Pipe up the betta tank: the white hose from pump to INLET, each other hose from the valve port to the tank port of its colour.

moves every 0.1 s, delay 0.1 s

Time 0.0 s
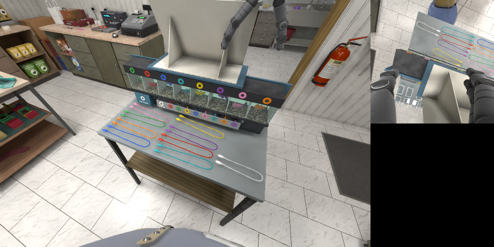C547 R556540382500600499401500513152t500408677i515590678m485590678e619442289

R499499499
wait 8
Rt500501500i500499500m500499500
R498500499t500509500i500491500m500491500
R498501499t500512500i500488500m500488500
Rt500511500i500489500m500489500
Rt500508499i500490499m500490499
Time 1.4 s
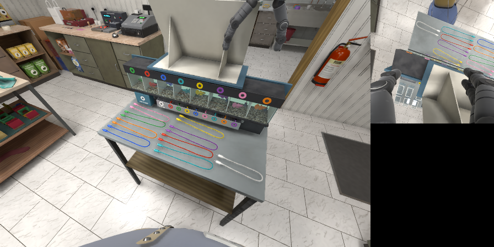C547 R556541382500600499401500513139t500418677i515580679m485580679e619442290

Rt500507499i500489499m500489499
Rt500506500i500489500m500489500
Rt500506500i500488500m500488500
Rt500507500i500488500m500488500
R498498498t500508500i500488500m500488500
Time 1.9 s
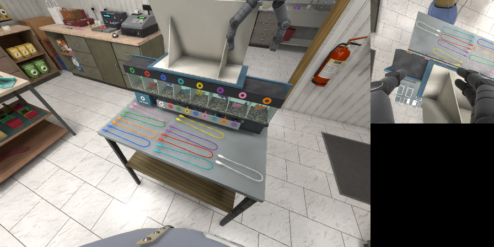C547 R556541382500600499401500513112t500429677i515563678m485563678e619442289

R497498497t500508500i500488500m500488500
Rt500509500i500488499m500488499
Rt500509500i500488494m500488494
Rt500510500i500488488m500488488
Rt500510500i500487484m500487484
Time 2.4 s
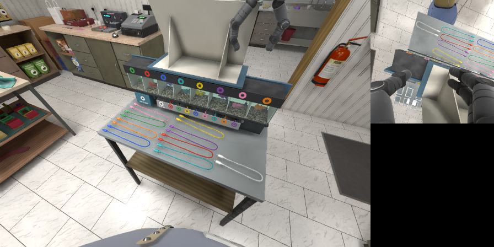C547 R555541382500600499401500513080t500441677i515544675m485544675e619442289

Rt500510499i500489488m500489488
R499495499t500512491i500490493m500490493
R499489499t500512487i500490498m500490498e500492501
R498482499t500512484i500494499m500494499e500484502
R498475499t500511489i500495500m500495500e500480502
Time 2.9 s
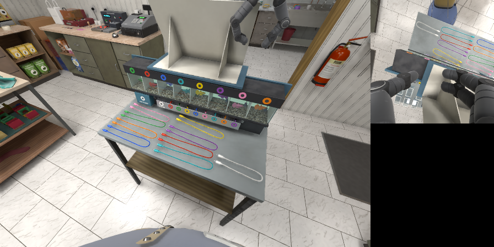C547 R555540382500600499401500513044t500460667i515527660m485527660e619441289

R498475499t500509494i500495500m500495500e500480501
R498477499t500507498e500480501
R499479498t500505500e501481502
R499479498t500506501e502482502
R498479499t500504499i500498499m500498499e501482502
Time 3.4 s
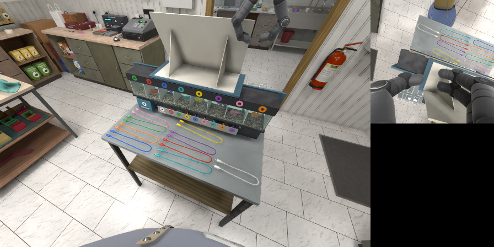C547 R555539382500600499401500513026t500472658i515521660m485521660e619440289

R498480499t500510496i500493497m500493497e501482503
R498485499t500501500i500499500m500499500e503484504
Rt500506498i500495498m500495498e503492504
Rt500498503i500504502m500504502
Rt500499501
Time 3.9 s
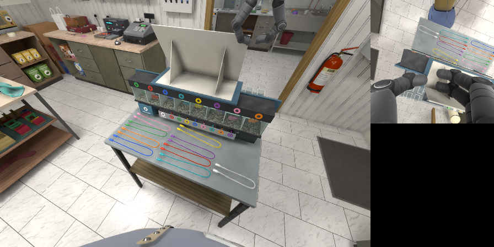C547 R555541382500600499401500513015t500480657i515517658m485517658e619442290

hold
hold
hold
B498505498
B495513494
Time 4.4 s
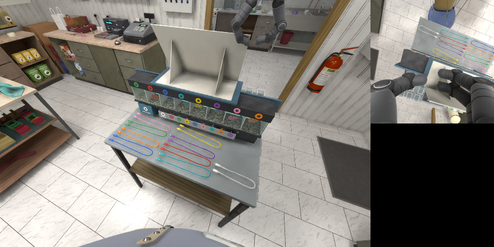C547 R555541382500600499401500513020t500478658i515521660m485521660e618442289

B492522490
B488531486
B485540483
B483547480
B481552477
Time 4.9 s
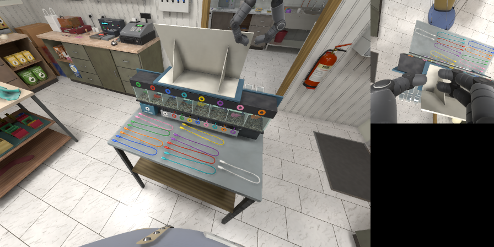C547 R554541382500600499401500513021t500478658i515521660m485521660e615442287

B480557475
B479560474
B478562473
B477563473
B477562473
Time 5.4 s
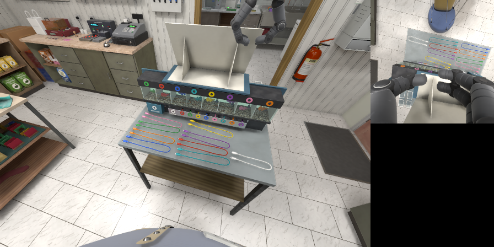C547 R555541382500600499401500513021t500478658i515521660m485521660e616442287

B479559474
B480555476
B482549479
B484543482
B487535485
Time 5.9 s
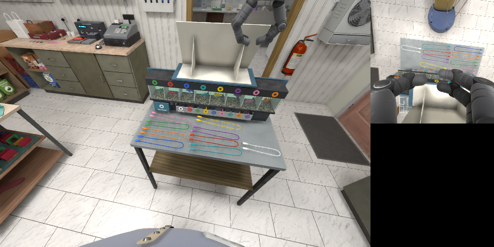C547 R556541382500600499401500513021t500478658i515521660m485521660e618442288

B490527488
B494518492
B497509496
hold
hold
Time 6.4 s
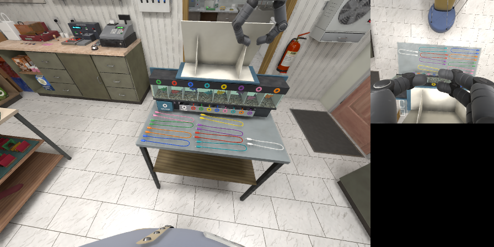C547 R556541382500600499401500513021t500478658i515521660m485521660e620442290

hold
hold
R490505497
R485515496
R479526496501500500500
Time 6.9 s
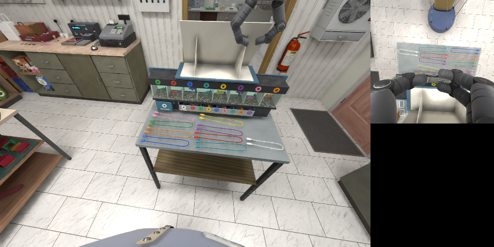C547 R554543382500600499401500513021t500478658i515521660m485521660e619443292

R473534495502500500500e503514520
R467541494502500500500e499515524
R462546492502500500500e496517529
R460548492502500500500e493519532
R460548492502500501500e490520533
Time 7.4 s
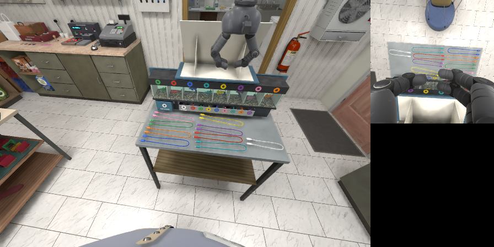C547 R537565379501600502401501513021t500478658i515521660m485521660e615451306

R461548492502500501500e486520534
R462548492502500500500e483521536
R462549492503500500500e478522536
R461549492e475523536
R460548492502500501500e472524536
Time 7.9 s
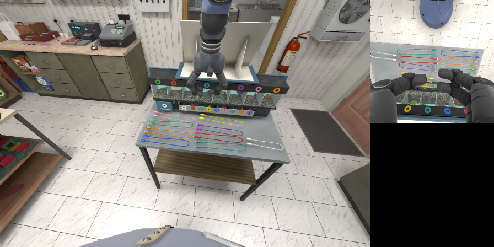C547 R516593375502600505401501513021t500478658i515521660m485521660e602461325

R461548493502500501500e469526535
R462548493502500501500e467529535
R463548492503500500500e465529533
R465544493e465528529
R469538494502500500500e469525524
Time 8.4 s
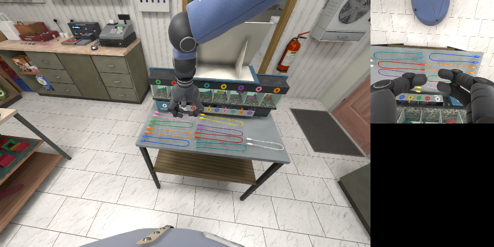C547 R496620371502600509401501513021t500478658i515521660m485521660e581475343

R478527495e478520518
R486517496e487516512
R493508498501500501500e495508505
Re500504502
hold
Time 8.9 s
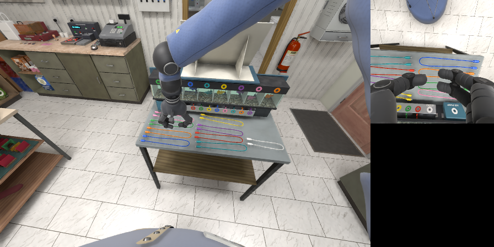C547 R488632369502599510401501513021t500478658i515521660m485521660e574481348

hold
hold
R491503503
R484508508500499501500
R475514514499498502500
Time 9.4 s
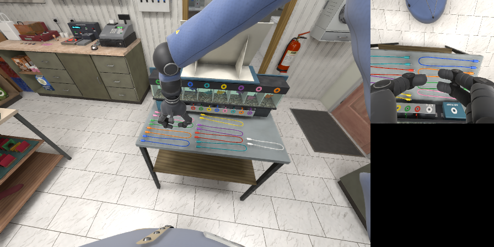C547 R485633371501599510401500513021t500478658i515521660m485521660e571484350

R467520519499498502500e477524515
R460525523499498503500e470528516
R456528526499498503500e468532516
R455529526499498504500e468535516
R456530526500499504500e469538515
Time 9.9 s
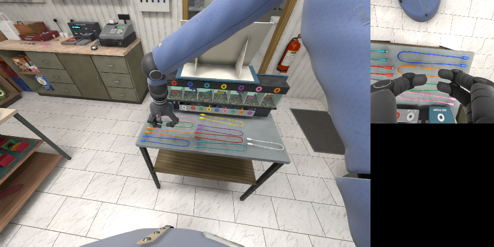C547 R465646383496600507401496509021t500478658i515521660m485521660e555499358

R457531526500501504500e469539513
R457531525499503504500e468540511
R461526522500505504500e472536508
R467522519501505503500e481539508
R477515513501505502500e491538508
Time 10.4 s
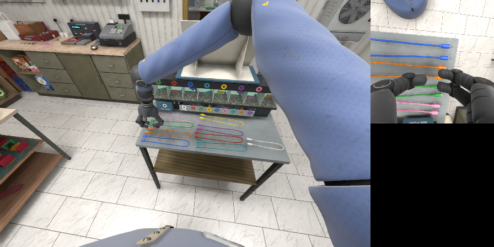C547 R443663396491599505401490514021t500478658i515521660m485521660e539519363

R486509508501504502500e497528506
R494503504501503501500
hold
hold
R500499499
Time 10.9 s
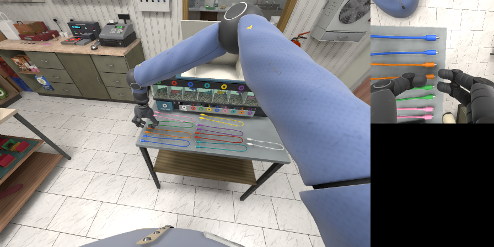C547 R437667400489599506403488519021t500478658i515521660m485521660e538526365

hold
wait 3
R500499499
R501499499
hold
hold
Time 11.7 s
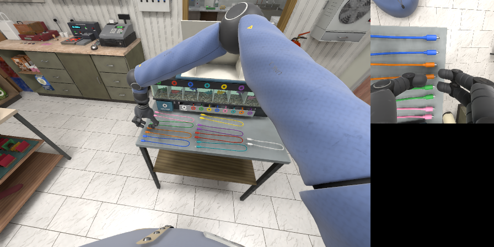C547 R438667400489599506403488519021t500478658i515521660m485521660e538526365

hold
R497505500500499500500t500493501i500507500m500507500
R494512500
R493516500500499500500
R494517500t500498500
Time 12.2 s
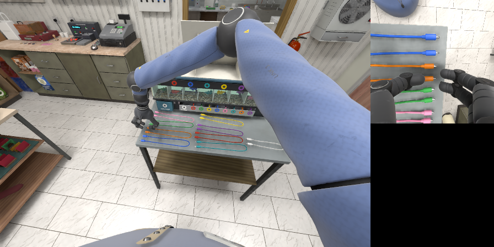C547 R436672400489599505402488518033t500472659i515527660m485527660e536530365

R496514500
R499510501
R501504507e502513502
R503500513e506517503
R503499517
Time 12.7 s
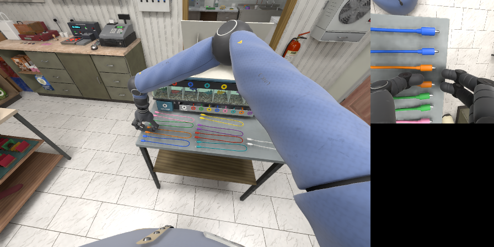C547 R435677404489599506402488518034t500471659i515528660m485528660e536537366

R502497515500499500500
R501490506500494497500
R501483496501488495500
R503481489502476495500e497489498
R506485486502464495500e500487498
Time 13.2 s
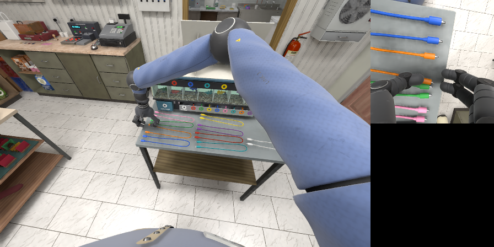C547 R437672406493600505400493503034t500471659i515528660m485528660e533534365

R508490486502458496500e497476495
R508494486502456498500e496472494
R508497485502455499500
R508497487503455500500
R509499487502456500500
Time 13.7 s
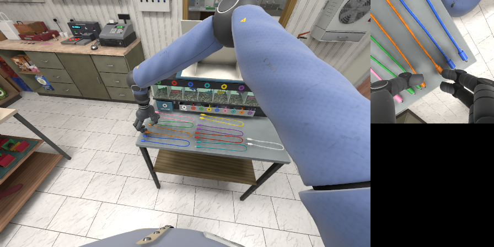C547 R441668398493600504437499423034t500471659i515528660m485528660e533518362

R509500487502459500500
R507502490501467501500e506496500
R504503493500477501500e514513506
R502502497500489500500e511515506
hold
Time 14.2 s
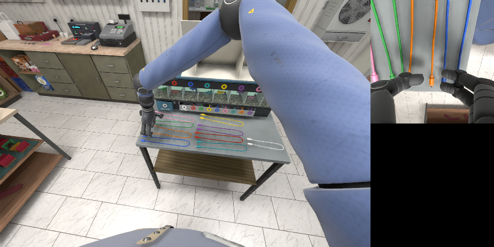C547 R444670394490599501485500401034t500471659i515528660m485528660e537517363

hold
hold
R494507500495500501500t500505500i500495500m500495500e503523506
R490515501491499502500t500506500e504542510
R491518502492500501500i500495500m500495500e503544509
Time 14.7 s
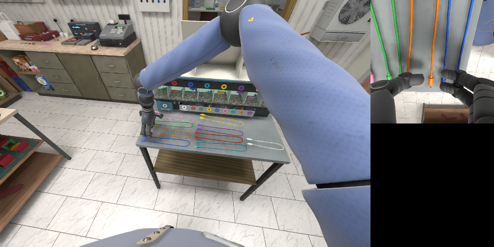C547 R442673394489599494486493401028t500475659i515525660m485525660e538526365

R494514501495500501500t500501499i500498499m500498499e502535506
R497507499t500507496i500493497m500493497e501520503
R500502498500500500500t500499499i500498499m500500501
Rt500507497i500492497m500494499
Rt500513494i500488495m500489496
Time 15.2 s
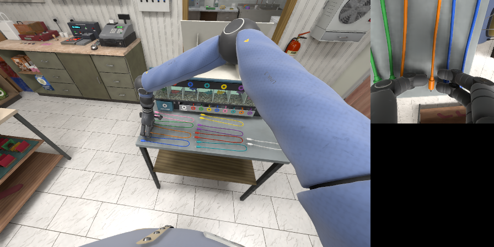C547 R441677394488599489486487402018t500479657i515519659m485519658e539534366

Ri500488495m500489496
Rt500494504i500506503m500507504
Rt500491505i500511505m500507504
Rt500490505i500512505m500508504
Rt500496502i500505502m500508504
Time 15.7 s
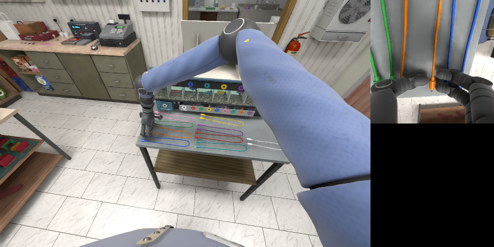C547 R441677395488599489486488402017t500479658i515519659m485518659e539534366

Rt500499500i500501500
R499501498t500508500i500495500m500497502
R498502497t500507500m500496501
R498502496i500495500m500495500
Rt500503500i500495500m500496501
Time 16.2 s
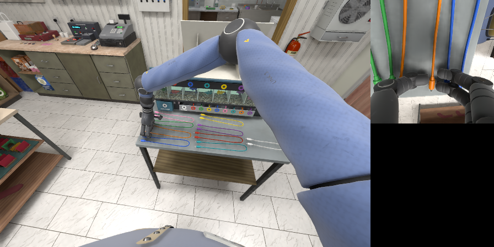C547 R440677394488599489486487402011t500484659i515518660m485516659e539535366

Rt500502500i500495500m500496501
Rt500503500i500495500
Rt500498500i500495500m500502501
Ri500495500
Rt500498499i500495499
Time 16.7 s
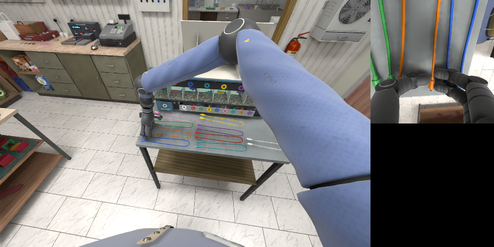C547 R440677394488599489486487402006t500484659i515512661m485514659e539535366

Ri500494499
Ri500495500
Ri500495500
Rt500502500i500500499m500501501
Rt500505498i500498498m500499500
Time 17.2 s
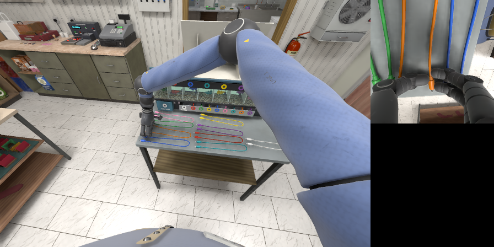C547 R440677394488599489486487402005t500482659i515506661m485515659e539535366

R499500498t500507497i500497497m500497499
R499497498t500507497m500496499
R500491498501500499500i500495497
R501483498503500499500i500496498m500496499
R502478499504500499500t500503498i500497498m500497499
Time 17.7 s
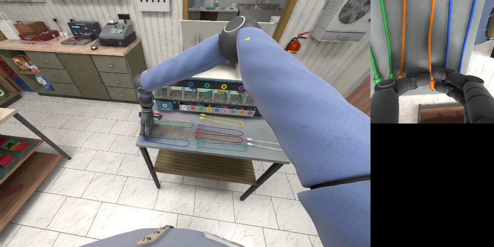C547 R441673393488599491486489402003t500485658i515507660m485515660e540531366

R504480498504500499500t500503499i500497499
R503485498503500499500
hold
hold
hold
